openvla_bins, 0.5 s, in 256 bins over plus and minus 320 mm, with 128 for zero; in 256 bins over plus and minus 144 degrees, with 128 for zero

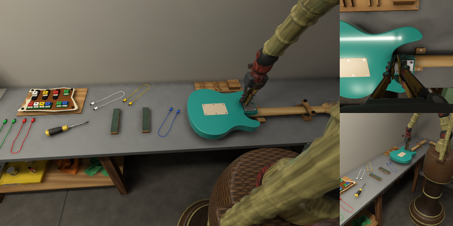R 395 -64 996, -3 62 78, 99 -6 9, 7. Base. Camera 832, 3 -62 -78

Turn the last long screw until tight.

128 128 128 128 127 127 34 128 128 128
